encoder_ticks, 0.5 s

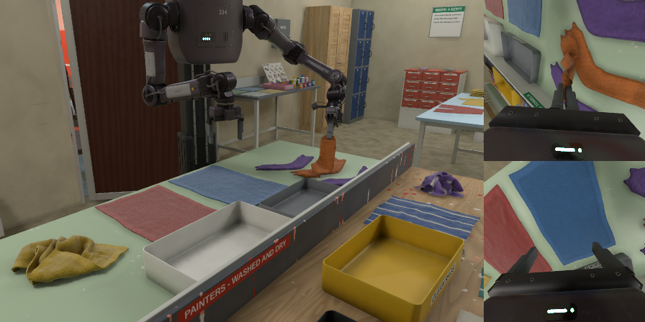R joints -7 4 -26 113 0 -105 27, 368 -75 210, 0 0 -100, 0 100 0, 110. L joints -26 58 9 86 -55 7 105, 388 420 155, 39 -45 -80, -47 65 -59, 4. Torso joints 945. Base. Camera 1564 -671 562, -83 46 -31, 49 87 0
1966,2089,1747,3334,2050,854,2350,110,1756,2706,2152,3028,1422,2127,3244,4,945,0,0,2048

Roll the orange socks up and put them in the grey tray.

1966,2089,1748,3334,2050,854,2350,110,1867,2717,2022,2847,1411,2147,3147,4,945,0,0,2048
